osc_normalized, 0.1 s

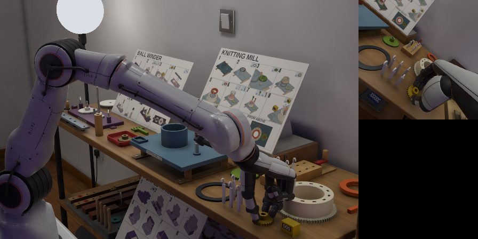R 536 -385 32, 5 0 -100, 100 8 5, 25, tips 21 43 177, 33 90 178, 9 89 178, -14 57 94, -30 56 84. Base. Camera -291 -1229 638, 54 79 -30, 82 -57 -2

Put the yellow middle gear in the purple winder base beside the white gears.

[0.000, 0.000, -0.010, 0.000, 0.000, 0.000, 0.63, 0.000, 0.000, 0.000, 0.000, 0.000, 0.000, 0.000, 0.000, 0.000, 0.000, 0.000, 0.000, 0.000, 0.000, 0.000, 0.000, 0.000, 0.000]
